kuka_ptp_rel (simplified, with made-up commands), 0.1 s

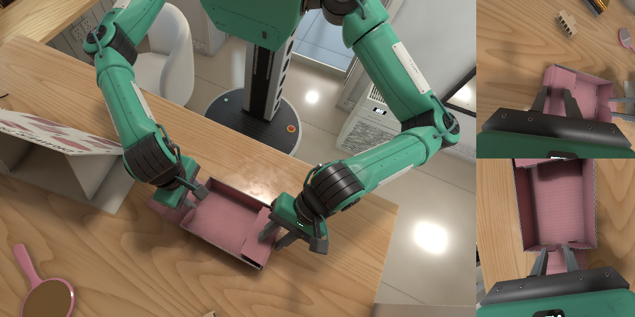R joints 80 -3 -73 57 -95 90 -38, 657 143 63, -11 24 -96, 99 11 -8, 32. L joints 48 58 -39 103 -110 72 39, 663 353 75, 50 -28 -82, 2 -94 34, 34. Torso joints 558. Base. Camera 806 335 707, -41 -21 -89, -48 88 2

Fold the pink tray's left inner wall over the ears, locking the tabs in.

R: PTP_REL {A1 0.00, A2 -0.08, A3 -0.01, A4 -0.14, A5 -0.01, A6 -0.02, A7 -0.06}
R: GRIP(34.0)
L: PTP_REL {A1 -0.01, A2 -0.07, A3 -0.05, A4 0.09, A5 -0.11, A6 0.00, A7 0.14}
L: GRIP(33.8)
